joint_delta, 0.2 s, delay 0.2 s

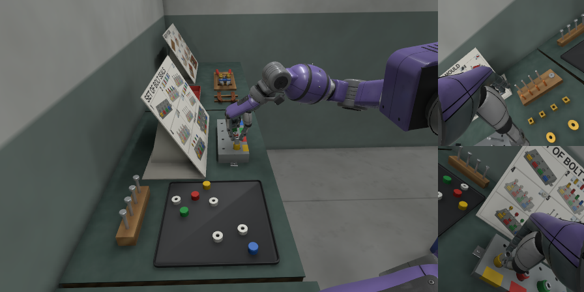R joints 22 66 20 116 61 -70 16, 473 -414 78, 4 0 -100, 100 2 4, 4, tips 16 32 124, 17 57 126, 6 45 63, -10 43 55. L joints 135 76 -75 136 79 -88 60, 430 238 232, 0 0 -100, -100 0 0, 96, tips 15 12 123, 21 -106 124, 4 -106 125, -13 -107 122. Torso joints 346. Base. Camera 528 326 516, 0 -84 -54, -100 1 -1

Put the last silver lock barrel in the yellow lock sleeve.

R493489491496486514496496t502512497i501489496m500500500r500500500 B500500500
